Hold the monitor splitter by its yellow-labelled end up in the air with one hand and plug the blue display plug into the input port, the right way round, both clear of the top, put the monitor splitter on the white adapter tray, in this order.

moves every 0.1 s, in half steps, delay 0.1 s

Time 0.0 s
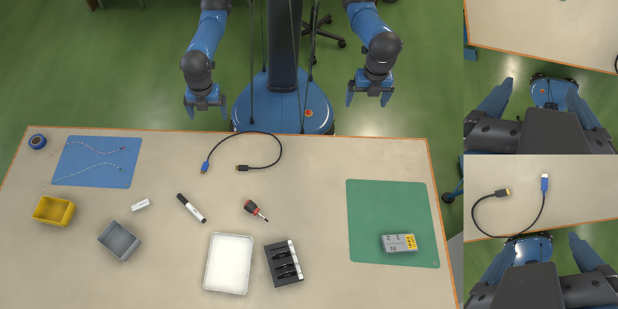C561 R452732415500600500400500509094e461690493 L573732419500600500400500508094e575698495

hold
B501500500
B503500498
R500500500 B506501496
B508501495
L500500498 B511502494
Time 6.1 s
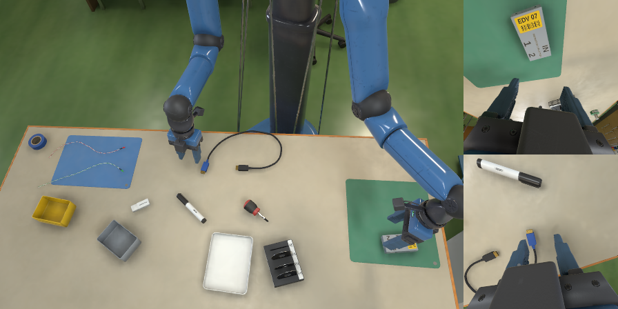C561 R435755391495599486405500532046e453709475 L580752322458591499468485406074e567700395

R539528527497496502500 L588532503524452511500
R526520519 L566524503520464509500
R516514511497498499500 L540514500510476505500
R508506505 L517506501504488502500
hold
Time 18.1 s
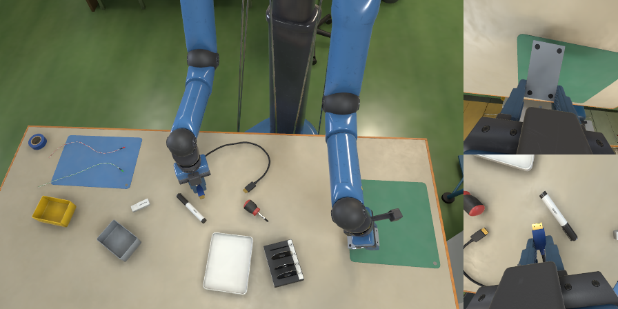C561 R442757364503599488404500471019e450704450 L567756322549587500508495600049e547704401

L512488523494496454500
L510492522494496454500
L508496521496498453500
L508502516496498453500
L505506511495496458500
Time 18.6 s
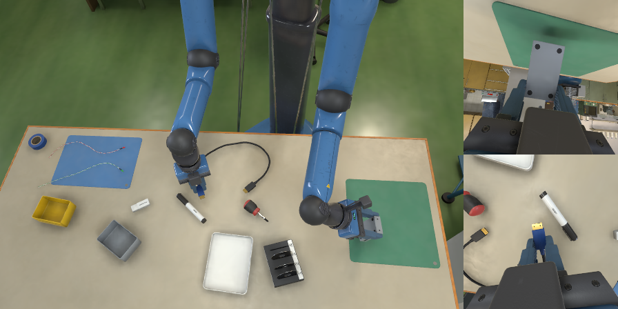C561 R442757364503599488404500471019e450704450 L571753328582557499503497600049e543705404

L503510508496496467500
L502512503497498481500
L501510502499500491500
L499508503
hold
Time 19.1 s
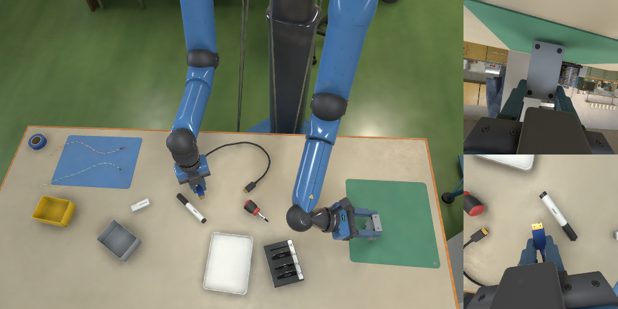C561 R442757364503599488404500471019e450704450 L571756330594533500500500600049e540703399

L500502500500500500500
hold
hold
L500502500500500500528
hold
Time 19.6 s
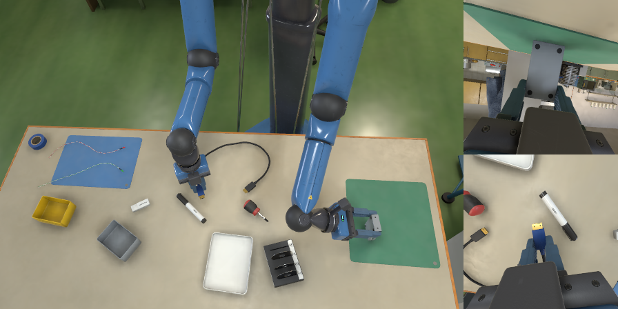C561 R442757364503599487404500471019e450704450 L571756330595532500500500600049e539702398

hold
hold
hold
hold
hold
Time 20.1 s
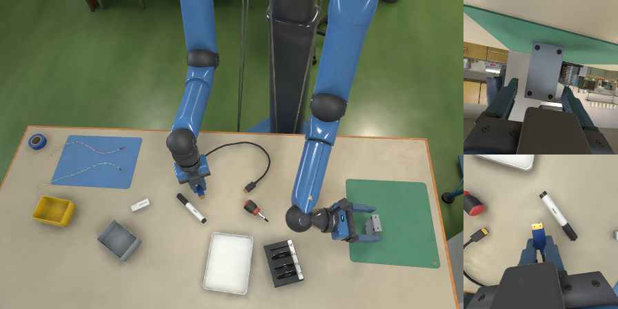C561 R442757364503599488404500471019e450704450 L571757330595532500500500600077e539702398

hold
hold
hold
L501500502500500507500
L501500502499500517500
L501500502501500531500
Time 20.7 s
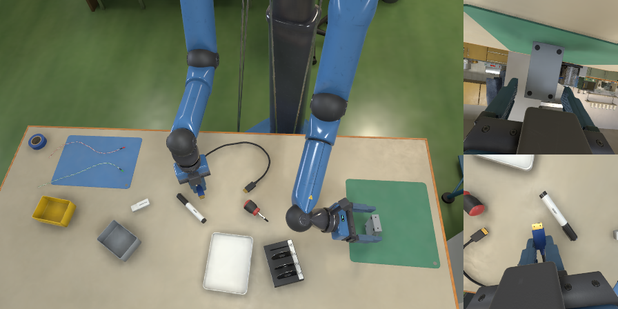C561 R442757364503599488404500471019e450704450 L571757330594534500500500600077e540703399

L500498500501500542500
L501500502500498548500
L501500502499500550500
L500500500500500552500
L500500500502500551500
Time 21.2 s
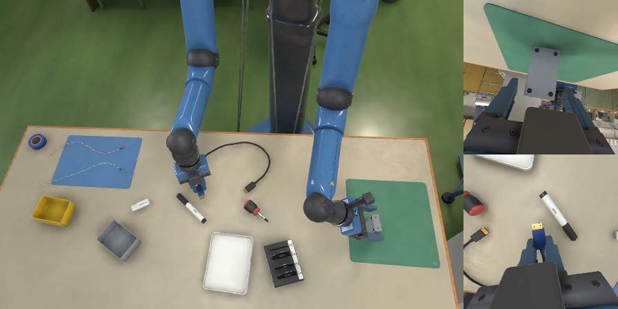C561 R442757364503599487404500471019e450704450 L571757330573568500500501600077e546706408

L500500500500500552500
L500500500500500552500
L500498500499500550500
L499498498499500550500
L498500501500500552500
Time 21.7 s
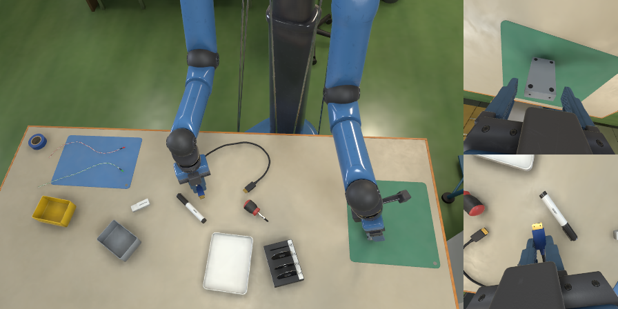C561 R442757364503599487404500471019e450704450 L571757330532595499500501600077e551707411

L498500501502500551500
L499500498500500552500
L500500500501500554500
L500498500500500552500
L498498501500500552500
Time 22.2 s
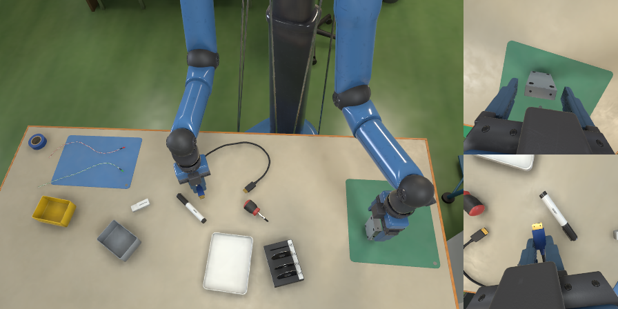C561 R442757364503599487404500471019e450704450 L571757330482598500500500600077e558705407

L498500501500498552500
L500500500502500551500
L500498500500500552500
L500498500500500552500
L500500500500500548500
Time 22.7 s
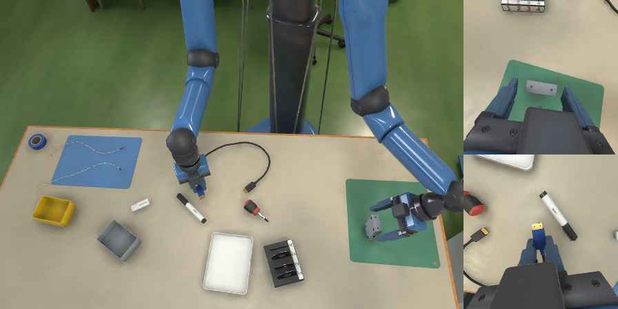C561 R442757364503599487404500471019e450704450 L571757330436577499499500600077e568702399

L500498500501500542500
L501498502501500531500
L501498502500500519500
hold
hold
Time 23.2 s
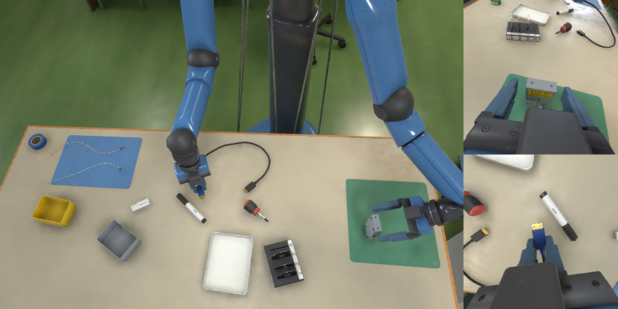C561 R442757364503599488404500471019e450704450 L571757330414550499499500600077e579695390

hold
L496502500501500497460
L493504500501500497460
L496502500499500498460
hold
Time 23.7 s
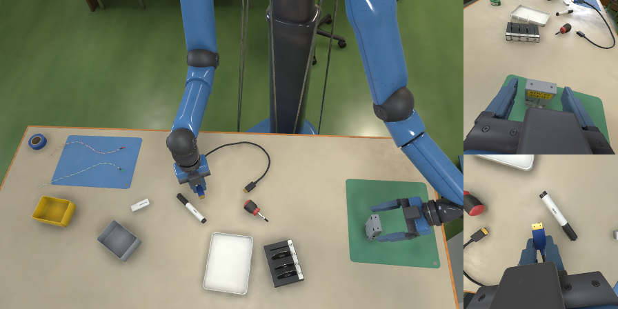C561 R442757364503599488404500471019e450704450 L570757330414551500499500600077e578695390

L500500500500500500460
L500500500502500499460
L498500501500500500490
L500500500500500500490
L500500500500500500490
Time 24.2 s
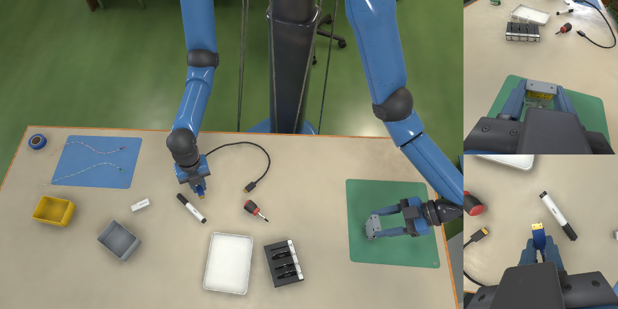C561 R442757364503599487404500471019e450704450 L570757330414551499499500600049e578695391

hold
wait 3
L500490500
L496480500502500499500
L479472497505498492500
L459466495509494485500
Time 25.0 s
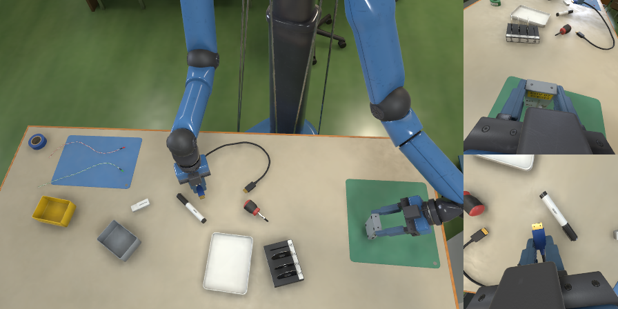C561 R442757364503599488404500471019e450704450 L569754330415553500499499600049e577696392

L433470500518490477500
L414480503527486471500
L406486508533482470500
L404486514536478467500
L405488518537476469500
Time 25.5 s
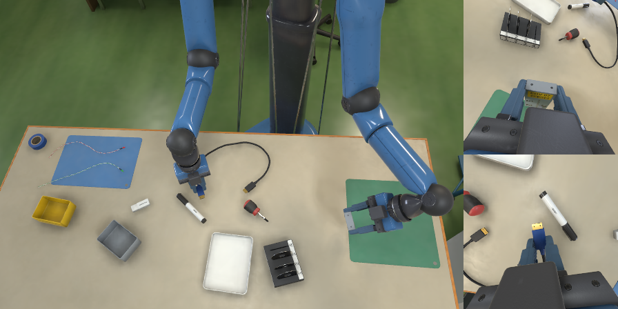C561 R442757364503599488404500471019e450704450 L548748331432573505483478596049e562704402

L405490518536474470500
L405492518533472470500
R500498500500498500500 L404494516530472469500
R500498500500492500500 L401496516527472471500
R500496500502482499500 L402496513524472471500
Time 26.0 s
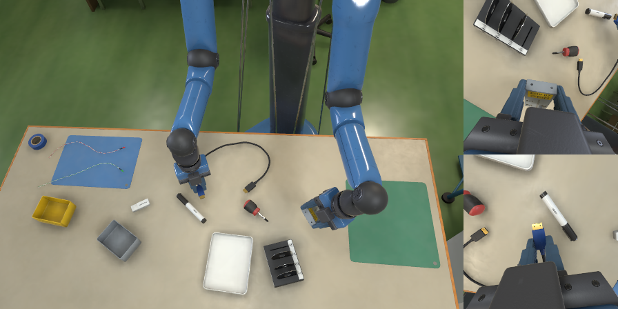C561 R442756364503599488405499470019e450704450 L521746335454587516450460577049e551705406

R499492503502468499500 L403498512524472471500
R499490503502456499500 L403500512522472472500
R501488502501448497500 L402504510519474471500
R501488502501446497500 L403504507521476470500
R501488502499444498500 L406506508522476467500
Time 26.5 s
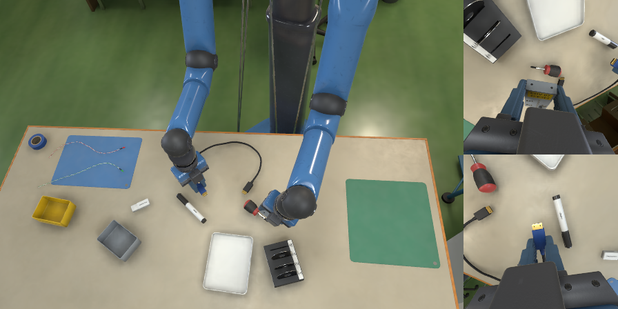C561 R442754364509599491423501436019e449704449 L493747338475593526422465552049e539702398

R499488503499444498500 L411506509522478464500
R501486502500448496500 L425506512524482463500
R502488503500452496500 L438506514524484463500
R508490502498458497500 L446506520521486465500
R518492498498466497500 L453506523513488468500
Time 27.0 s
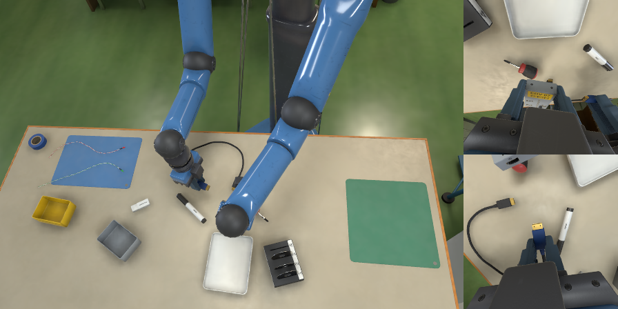C561 R443751365515599496463502407019e448703446 L472749341502589545406486531049e518688382

R527494494499478498500 L466504522507490477500
R533496493 L481502515503494486500
R531498492500498500500 L494500509501498494500
R521500496
R511500498
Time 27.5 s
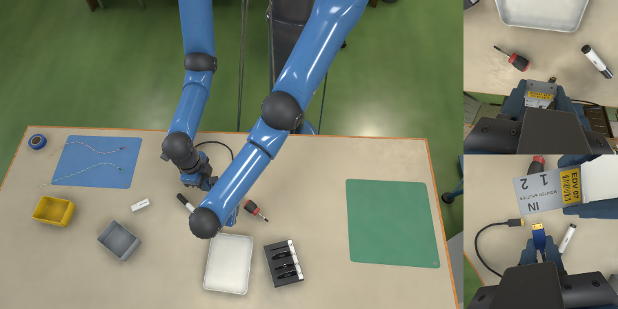C561 R450750363517599497476502403019e450702443 L465750346513586550403500524049e506676375

hold
hold
R504500500
R509500499498500501500
R511498498
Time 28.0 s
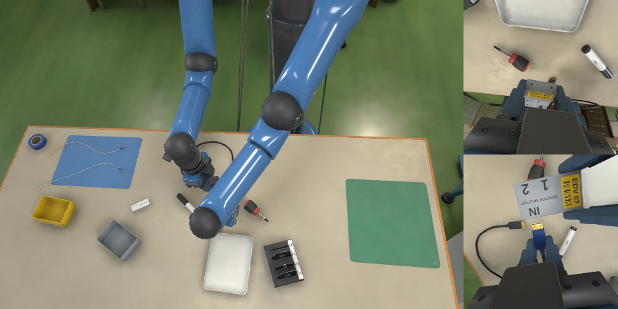C561 R451750363517599497476501403019e450702443 L465750345513586550403500524049e506676375

R510498496
R506500498500498500500
hold
hold
R500498500
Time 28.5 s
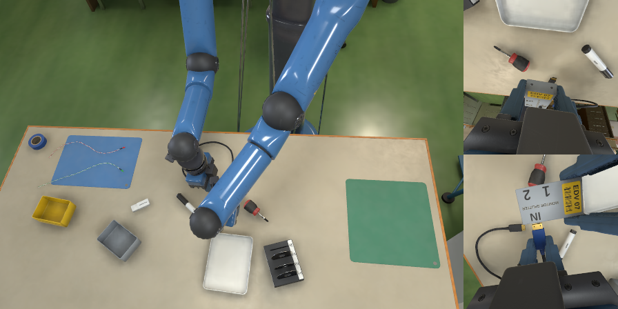C561 R453750362517599497477501403019e451702443 L465750345513586550403500524049e506676375

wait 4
R501498502
hold
hold
hold
R500500500
hold
R497500499500502500500
hold
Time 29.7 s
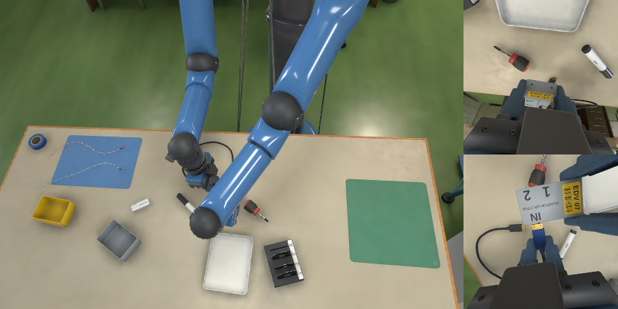C561 R453750362517599497477501403019e451702443 L465750345513586550403500524049e506676375

R500500500
hold
hold
L498500501
R503500501 L497500499
R506500501 L496498500500498500500
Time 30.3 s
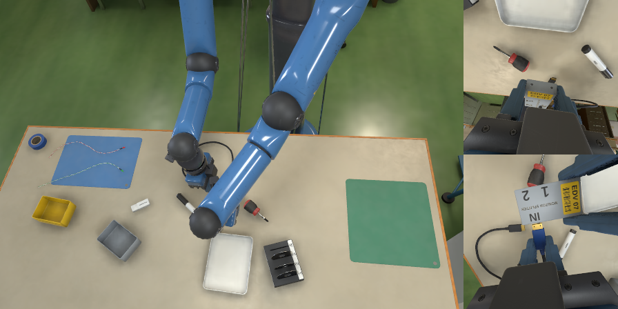C561 R453750362517599497476501403019e451702443 L465751346513586550403500524049e506676375

R507500500 L497498502500496500500
R509500499501498497500 L495498503501494502500
R509498499 L495498503501490502500
R511498498 L492498503499490503500
R512500497498500497500 L492498503499492503500
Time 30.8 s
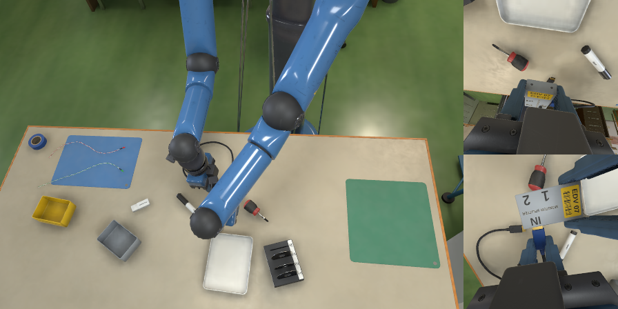C561 R454751362517599497476501403019e451702443 L465751346511586550402500521049e506676375

R512498497 L488498503
R514498496 L486498504502492503500
R517498496 L486498504500488504500
R517500496498500494500 L487498506502486506500
R516498495498500494500
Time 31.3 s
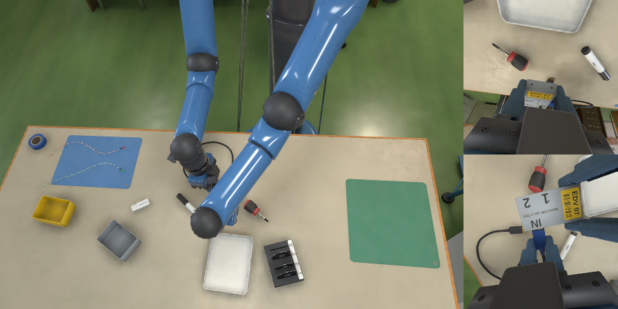C561 R454751362517599497476501403019e451702443 L465751346511586550402501520050e507677376

hold
hold
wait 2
R516498495498498494500
L483498506502490506500
R514500496497498495500
